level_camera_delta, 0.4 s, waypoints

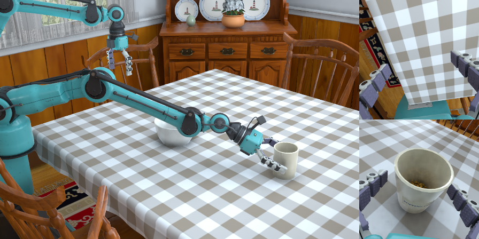R 336 726 1248, 85 44 -28, -31 0 -95, 116. L -273 589 1815, 0 100 0, 67 0 -75, 116. Camera 775, -1 41 91, 100 3 0

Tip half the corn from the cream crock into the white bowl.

R500500500500500500447 L500501500500500500500
